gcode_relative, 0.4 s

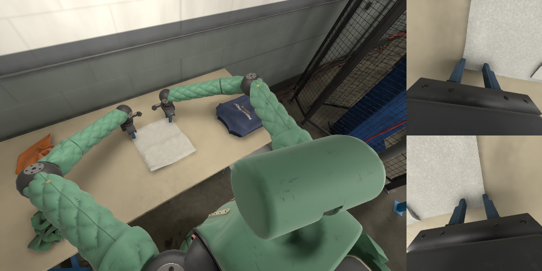R 881 -137 816, 0 0 -100, 100 0 0, 38. L 880 123 816, 0 0 -100, -100 0 0, 40. Base. Camera 113 201 1828, 43 -38 -82, -56 -83 9

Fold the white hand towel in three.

T1 G91 G1 X-1.8 Y-0.1 Z0.1 A0.0 B0.0 C0.0 S36.7
T2 G91 G1 X-1.8 Y-0.2 Z-0.5 A0.0 B0.1 C0.4 S35.5
